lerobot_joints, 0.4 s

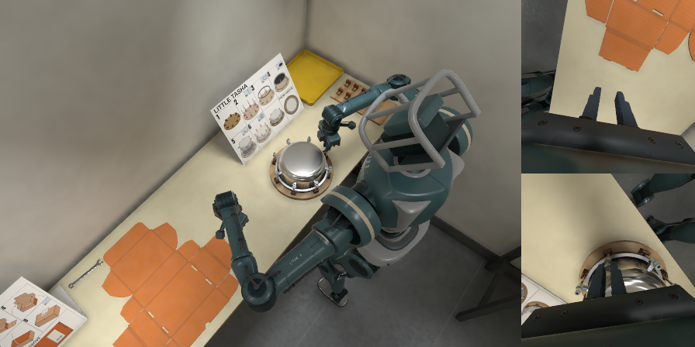R joints 67 29 -80 113 71 -96 -167, 375 -73 116, 0 -1 -100, -92 38 0, 10. L joints 78 92 -85 115 87 -84 131, 339 441 165, 0 1 -100, 95 30 0, 26. Torso joints 475. Base. Camera -118 605 1381, 40 -27 -88, -65 -76 -6
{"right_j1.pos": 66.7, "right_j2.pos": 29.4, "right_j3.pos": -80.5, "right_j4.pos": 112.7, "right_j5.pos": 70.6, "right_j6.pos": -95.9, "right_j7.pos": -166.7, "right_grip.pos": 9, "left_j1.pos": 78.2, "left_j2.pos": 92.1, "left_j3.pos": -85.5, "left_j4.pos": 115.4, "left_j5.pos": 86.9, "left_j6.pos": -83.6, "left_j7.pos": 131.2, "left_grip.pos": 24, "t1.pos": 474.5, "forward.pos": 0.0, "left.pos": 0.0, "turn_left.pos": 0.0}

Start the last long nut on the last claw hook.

{"right_j1.pos": 65.0, "right_j2.pos": 29.1, "right_j3.pos": -80.7, "right_j4.pos": 112.0, "right_j5.pos": 68.4, "right_j6.pos": -95.3, "right_j7.pos": -160.2, "right_grip.pos": 0, "left_j1.pos": 78.2, "left_j2.pos": 92.0, "left_j3.pos": -85.4, "left_j4.pos": 115.3, "left_j5.pos": 86.9, "left_j6.pos": -83.7, "left_j7.pos": 131.2, "left_grip.pos": 24, "t1.pos": 474.5, "forward.pos": 0.0, "left.pos": 0.1, "turn_left.pos": 0.0}
